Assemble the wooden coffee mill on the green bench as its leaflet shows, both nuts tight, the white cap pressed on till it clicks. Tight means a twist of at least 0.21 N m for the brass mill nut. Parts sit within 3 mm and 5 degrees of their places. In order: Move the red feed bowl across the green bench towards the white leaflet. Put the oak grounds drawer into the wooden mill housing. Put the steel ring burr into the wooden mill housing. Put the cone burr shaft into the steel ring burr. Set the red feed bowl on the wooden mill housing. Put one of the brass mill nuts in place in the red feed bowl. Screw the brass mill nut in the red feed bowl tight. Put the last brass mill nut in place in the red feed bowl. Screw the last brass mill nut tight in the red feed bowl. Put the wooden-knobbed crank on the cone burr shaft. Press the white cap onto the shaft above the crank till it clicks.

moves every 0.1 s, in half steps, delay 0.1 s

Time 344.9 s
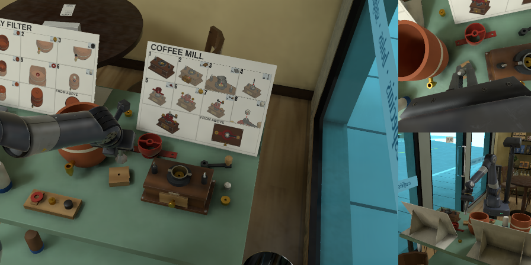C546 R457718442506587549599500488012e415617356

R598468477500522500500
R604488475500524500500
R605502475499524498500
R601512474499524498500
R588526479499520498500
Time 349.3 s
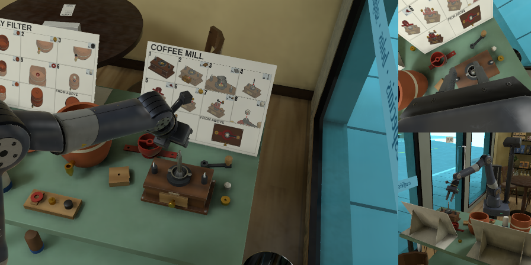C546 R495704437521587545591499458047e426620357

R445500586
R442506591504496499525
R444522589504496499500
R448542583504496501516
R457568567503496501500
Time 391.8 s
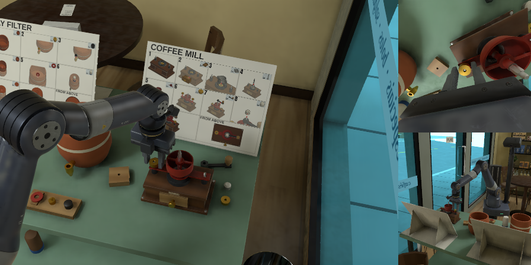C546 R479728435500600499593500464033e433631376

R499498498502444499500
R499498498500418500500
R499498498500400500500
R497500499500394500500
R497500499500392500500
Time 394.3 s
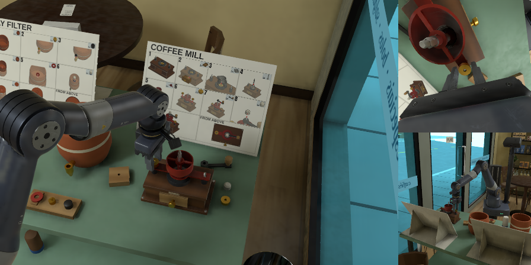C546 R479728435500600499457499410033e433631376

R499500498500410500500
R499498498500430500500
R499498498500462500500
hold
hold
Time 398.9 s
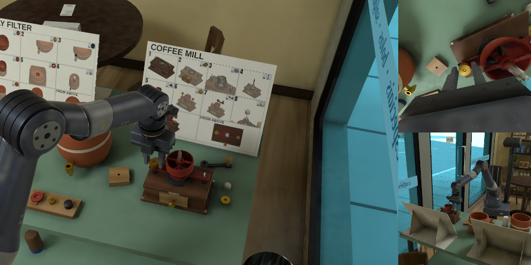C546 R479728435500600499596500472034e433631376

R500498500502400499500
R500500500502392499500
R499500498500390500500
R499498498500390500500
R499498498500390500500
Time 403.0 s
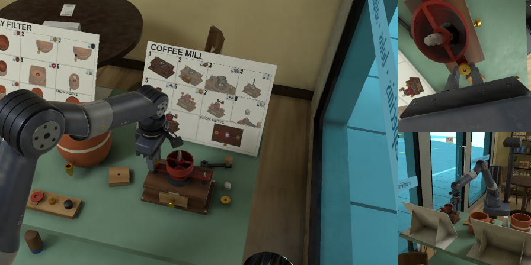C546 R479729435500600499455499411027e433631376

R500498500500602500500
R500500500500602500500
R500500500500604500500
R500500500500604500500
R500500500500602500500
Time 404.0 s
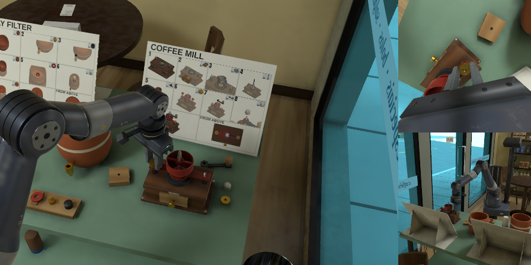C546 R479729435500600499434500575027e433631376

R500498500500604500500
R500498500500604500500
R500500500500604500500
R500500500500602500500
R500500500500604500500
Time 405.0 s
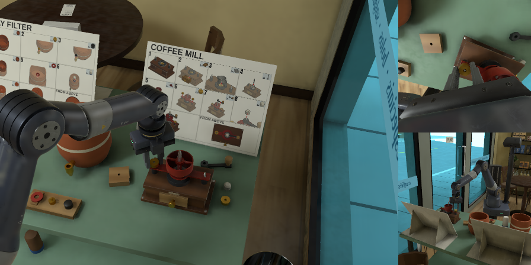C546 R479729435500600499594500533028e433631376

R499500498500550500500
R499498498500536500500
R500498500500536500500
R500498500500538500500
R499500498500536500500
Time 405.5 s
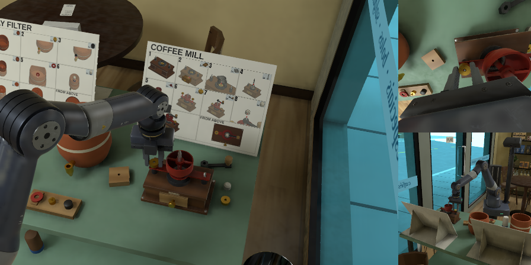C546 R479729435500600499599500489027e433631376

R499500498500530500500
R499500498500524500500
R499500498500520500500
R499500498500520500500
R500498500500520500500
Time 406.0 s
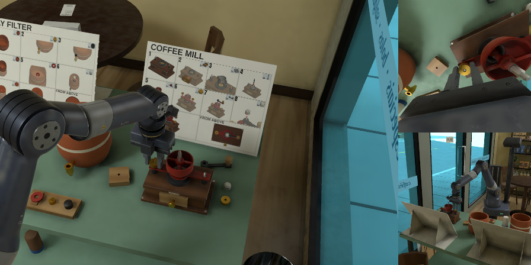C546 R479729435500600499594500466027e433631376

R500498500500520500500
R500498500500514500500
hold
hold
R499498498500502500515
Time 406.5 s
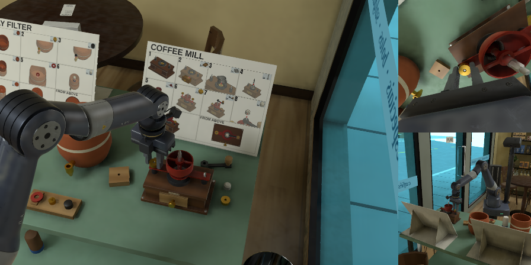C546 R479729435500600499589500455027e433631376

R499498498500502500507
hold
hold
R499500498500496500500
R499500498500474500500
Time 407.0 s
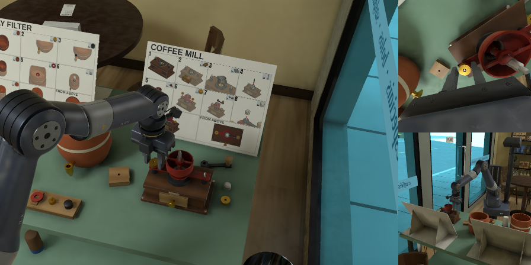C546 R479729435500600499589500454034e433631376

R497500499500450500500
R498500501502426499500
R500498500502408499500
R499498498500402500500
R499498498500400500500
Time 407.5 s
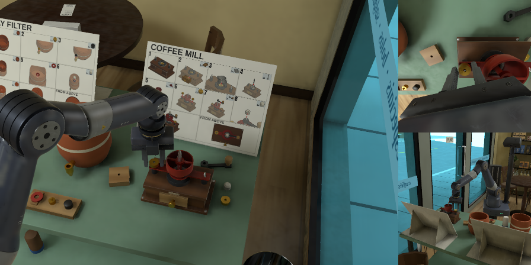C546 R479729435500600500599500516034e433631376

R499498498500398500500
R499498498500400500500
R500500500500400500500
R500500500500400500500
R499500498500400500500
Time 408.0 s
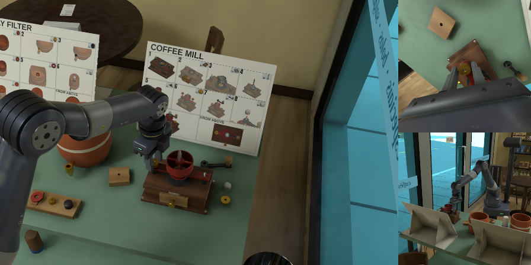C546 R479729435500600499544501590034e433631376

R499498498500398500500
R499498498500400500500
R499498498500400500500
R499500498500398500500
R500500500500400500500
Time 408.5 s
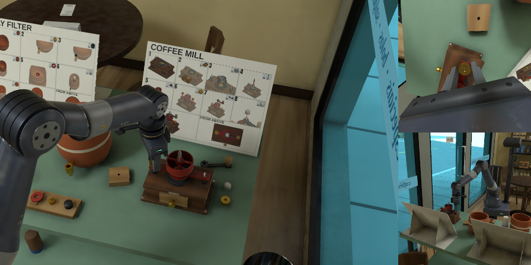C546 R479729435500600499451501587034e433631376

R500498500500418500500
R497498499500436500500
R497498499500464500500
hold
hold
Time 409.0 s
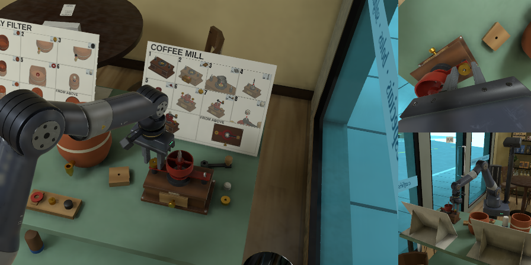C546 R479729435500600499411500546034e433631376

R499500498500500500481
hold
hold
hold
hold
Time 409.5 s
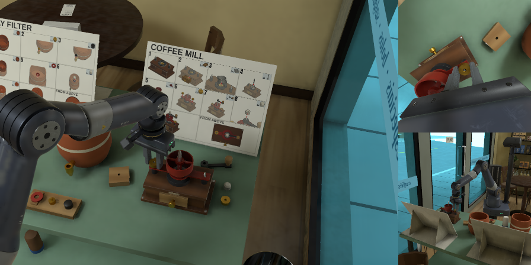C546 R479729435500600499411500545027e433631376

hold
R500498500500526500500
R500498500500556500500
R499498498500580500500
R499500498500588500500
R497500499500570500500
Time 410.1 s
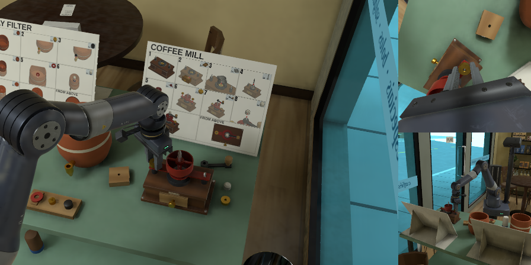C546 R479729435500600499440501580027e433631376

R497500499500548500500
R500500500500538500500
R500500500500534500500
R500498500500534500500
R498498501502538499500
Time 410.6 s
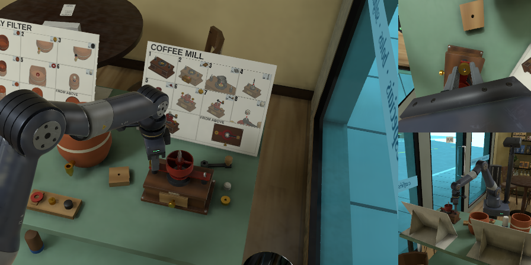C546 R479729435500600499478501598027e433631376

R500498500502562499500
R498500501500588500500
R500500500500602500500
R498500501500598500500
R500498500500574500500
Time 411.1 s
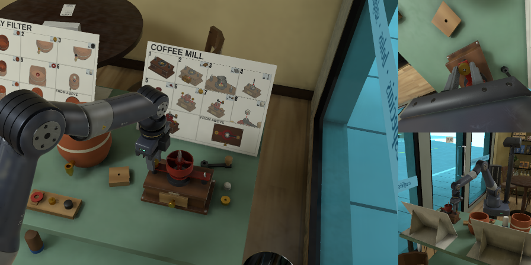C546 R479729434500600499539501592027e433631376

R500498500500548500500
R500498500500538500500
R500498500500534500500
R500498500499534498500
R499498498501538497500
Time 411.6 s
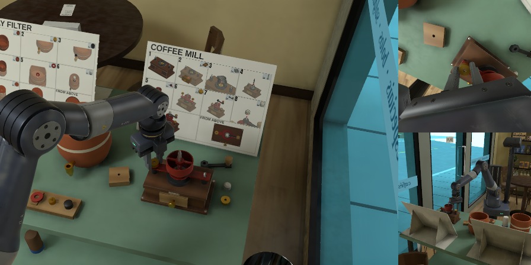C546 R479729435499600499579501562027e433631376

R500500500502562499500
R499500498500584500500
R499500498500572500500
R499498498500550500500
R499498498500536500500
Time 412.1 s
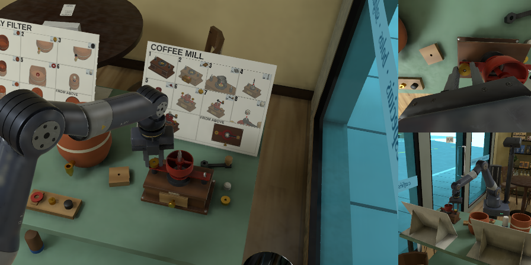C546 R479729435500600500600500507027e433631376

R499498498500536500500
R499500498500536500500
R499500498500536500500
R500500500500546500500
R500498500500552500500
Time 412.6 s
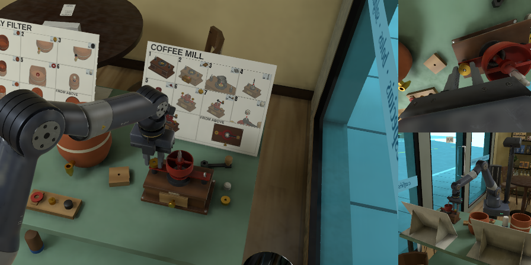C546 R479729435500600499597500478027e433631376

R499498498500534500500
R499498498500512500500
hold
hold
R499498498500502500515
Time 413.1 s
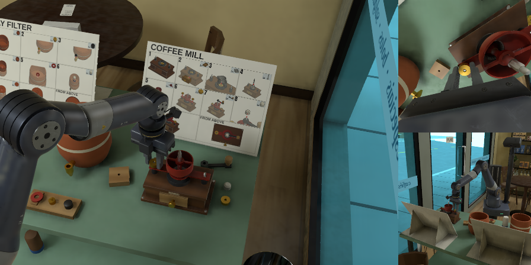C546 R479729435500600499589500455027e433631376

R499498498500502500507
hold
hold
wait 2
R499484498
R501464497500498500500
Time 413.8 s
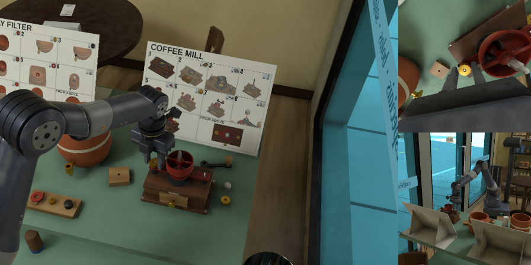C546 R479728434500600499589500454033e433631376

R506440498500494500500
R513424495500490500500
R528414490500478500500
R544414485500464500500
R561428481500452500500
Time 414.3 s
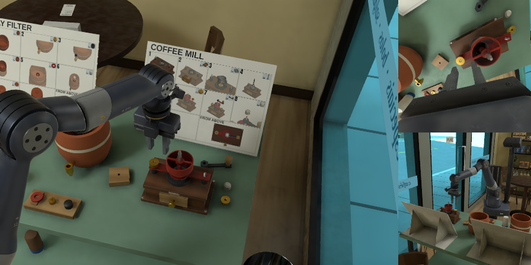C546 R484710433500600499594500466033e431628372

R577444478500440500500
R589466476500430500500
R593486475500426500503
R595504474500426500500
R593520475499428498500
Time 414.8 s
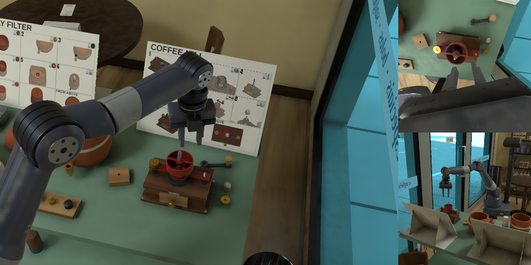C546 R505699428500600500598500520034e442633371

R585544477499434498500
R574562481500442500500
R556578485500454500500
R542588488499466498500
R529594492499476498500
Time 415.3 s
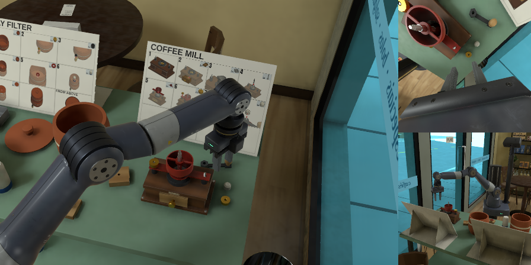C546 R526713422499600499571501571036e457648374

R520596495500484500500
R511588496500490500500
R505576496
R501556497501498497500
R500536500
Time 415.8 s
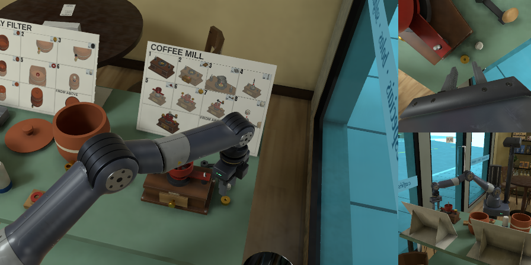C546 R531738421499600499560502580036e464657376

R500516500
hold
hold
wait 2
R497510499500504500500
R497524499500508500500
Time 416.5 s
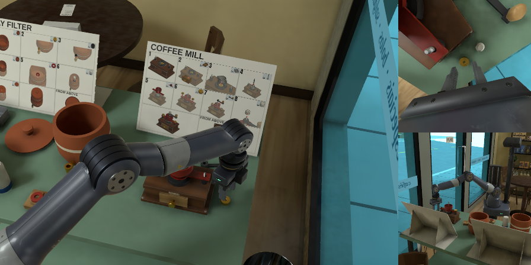C546 R532743421500600499560501580036e464658376

R497536499500506500500
R497540499500504500500
R500532500
R500522500
R497512499
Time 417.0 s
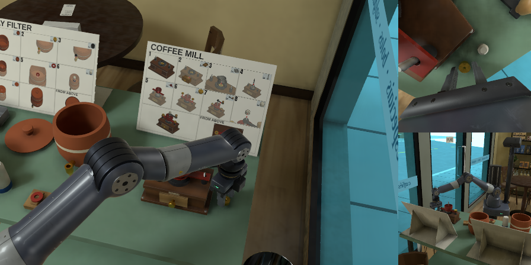C546 R532752421500600499563501577036e466662377

hold
hold
R500498500500500500479
hold
hold
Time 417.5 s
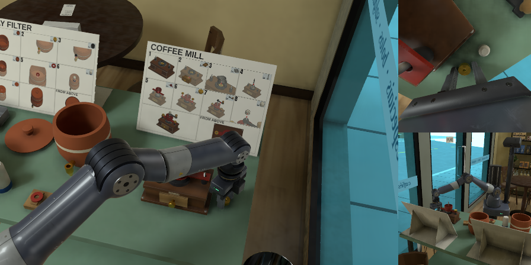C546 R532754421500600499563501577035e466663378

hold
hold
hold
R497480499
R497458499500496500500
R496434499500486500500
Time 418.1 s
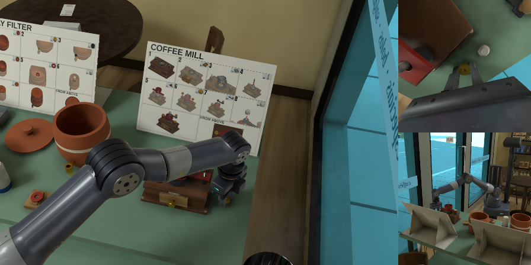C546 R532752421500600499563501577026e466662377

R494418500500472500500
R490408501500448500500
R485412501500424500500
R484426503500406500500
R484444503499398503500
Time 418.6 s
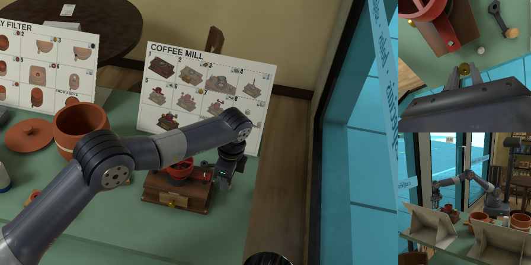C546 R530731421500600499529501596026e461653375

R484462503499398503500
R484472503500398500500
R484480503500398500500
R484486503500396500500
R484492503500396500500
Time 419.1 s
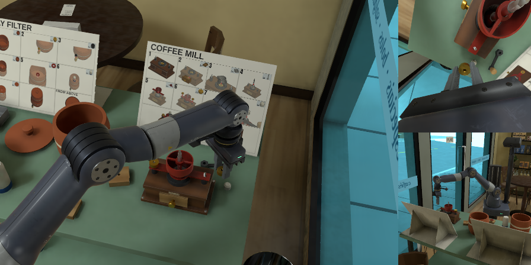C546 R526721423500600499438501578026e458649375

R484494503500396500500
R482496504500396500500
R484498503500398500500
R484498503500396500500
R485498505500396500500
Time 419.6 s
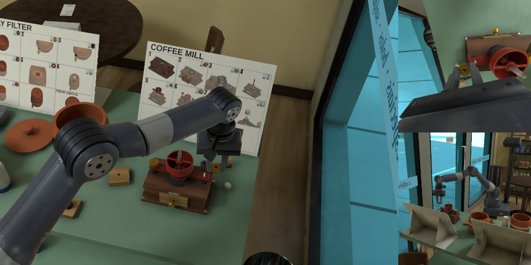C546 R522720424500600499400500501026e455646374

R485500505500398500500
R484502503500396500500
R484500503500398500500
R484500503500398500500
R486504503500406500500
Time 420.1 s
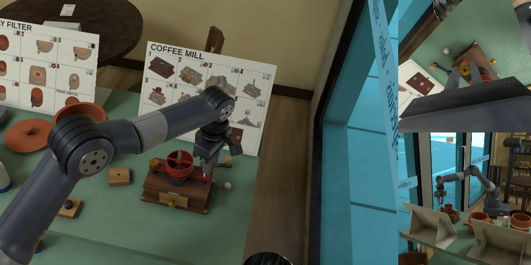C546 R518721425500600499452499412026e453644375

R488506502500418500500
R490508501500438500500
R492508503500458500500
R496504501500478500500
hold
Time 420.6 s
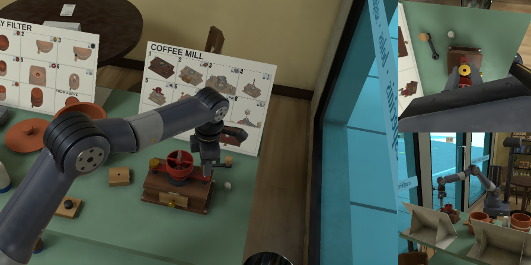C546 R516723426500600499515499401026e451643375

hold
R499500498
R499502498
R499506496501500502500
R499508496
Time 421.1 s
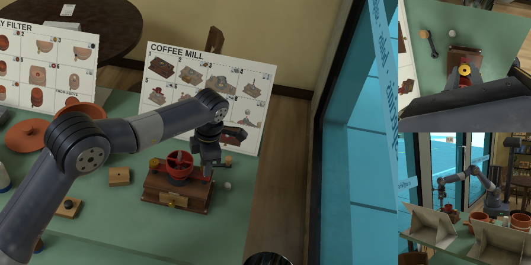C546 R516723426500600499521499402026e452643375

R497508499
R497508499
R497508499
R500508500
R500508500
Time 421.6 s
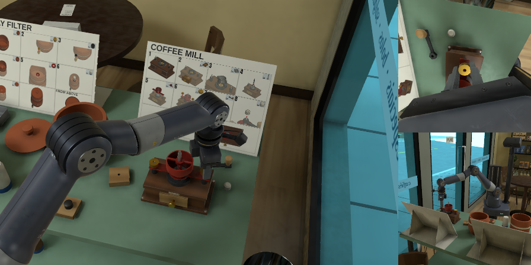C546 R515727426499600499521499402026e452644375

R499506498
R499506498
R499504498
hold
hold
R499502498500528500500
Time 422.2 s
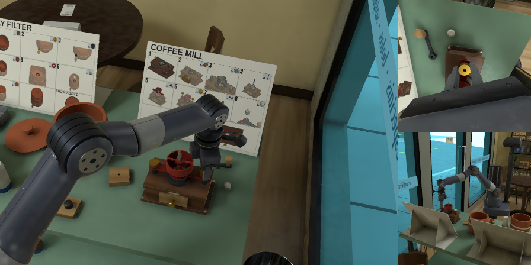C546 R515728426499600499521499402026e452644376

R499502498500558500500
R499502498500584500500
R499502498500602500500
R499502498500610500500
R499502498498608501500
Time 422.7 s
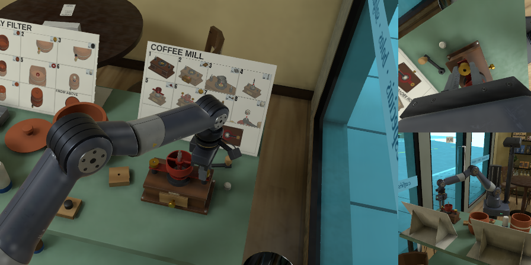C546 R515728426499600500453499412026e452644375

R499502498498610501500
R499502498498610501500
R499502498498612501500
R499502498498610501500
R499502498498612501500
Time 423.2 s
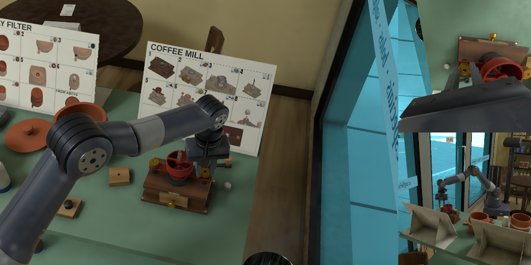C546 R515728426499600500400499495026e452644375

R499502498498610501500
R499502498498612501500
R499502498500612500500
R499502498500610500500
R499502498498610501500
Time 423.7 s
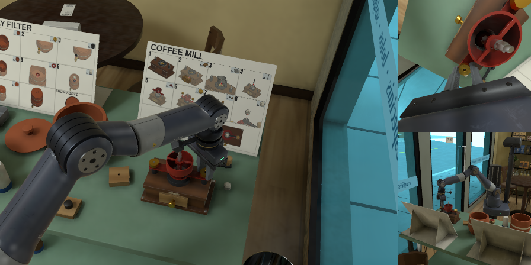C546 R515728426499600500445500583026e452644375

R499502498498610501500
R499502498500610500500
R499502498500610500500
R499502498498612501500
R499502498498612501500
